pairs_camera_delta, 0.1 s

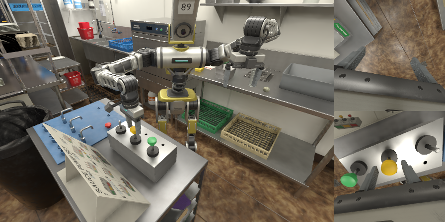R -144 76 709, 0 83 56, -68 -41 61, 56. L 301 -113 666, 0 83 55, 100 -2 4, 110. Base. Camera 646, 0 -83 -55

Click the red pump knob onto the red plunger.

R: position x=-2 y=-21 z=-10 rotation rx=-0.1 ry=+0.0 rz=+0.0 | base forward=+0 left=+0 turn_left=+0.0
